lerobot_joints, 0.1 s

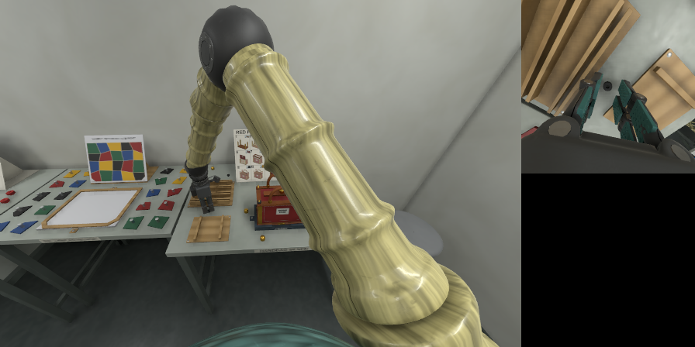R joints 131 -15 18 94 -7 -36 109, 745 71 38, 0 0 -100, -99 -17 0, 30. Torso joints 604. Base. Camera 135 -23 647, 78 -21 -59, -26 -97 0
{"j1.pos": 131.2, "j2.pos": -15.1, "j3.pos": 18.2, "j4.pos": 93.6, "j5.pos": -7.1, "j6.pos": -36.3, "j7.pos": 109.2, "grip.pos": 27, "t1.pos": 604.0, "forward.pos": 0.0, "left.pos": 0.0, "turn_left.pos": 0.0}

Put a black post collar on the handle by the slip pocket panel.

{"j1.pos": 131.2, "j2.pos": -15.0, "j3.pos": 18.2, "j4.pos": 93.5, "j5.pos": -7.1, "j6.pos": -36.7, "j7.pos": 109.1, "grip.pos": 27, "t1.pos": 604.0, "forward.pos": 0.1, "left.pos": 0.1, "turn_left.pos": 0.0}
